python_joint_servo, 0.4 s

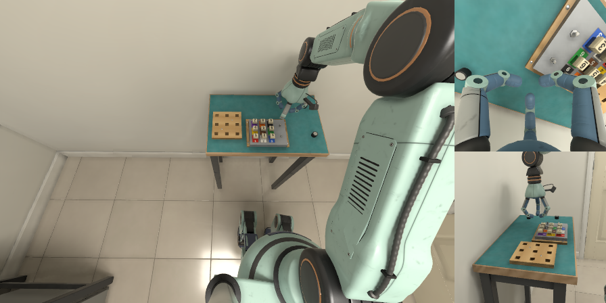R joints -2 31 91 3 51 -99, 502 28 850, -6 5 -100, -15 99 6, 31, tips 0 -23 132, 20 12 133, -21 12 133. Torso joints 203. Base. Camera 36 217 1429, 41 5 -91, 11 -99 0
arm.servo_j([-0.029, 0.534, 1.595, 0.060, 0.895, -1.730])
arm.gripper.move(0.031)
arm.move_thumb(0.000, -0.023, 0.132)
arm.move_index(0.020, 0.012, 0.133)
arm.move_middle(-0.021, 0.012, 0.133)
torso.move(0.203)
base.move(0.000, 0.000, 0.000)

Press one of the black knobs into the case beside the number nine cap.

arm.servo_j([0.088, 0.657, 1.368, 0.032, 0.959, -1.824])
arm.gripper.move(0.032)
arm.move_middle(-0.020, 0.012, 0.132)
